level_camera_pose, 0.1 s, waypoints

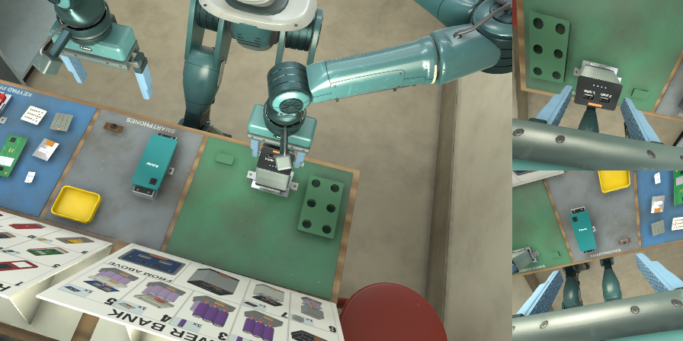R -222 563 440, 0 100 0, -97 0 26, 110. L 66 696 377, 0 100 -1, -96 0 27, 74. Base. Camera 815, 3 90 44, 100 -4 0
R445641360500600500403500526110 L516674344500600499404500527074 B500500500

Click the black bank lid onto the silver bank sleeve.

L517660347499600499404499527074
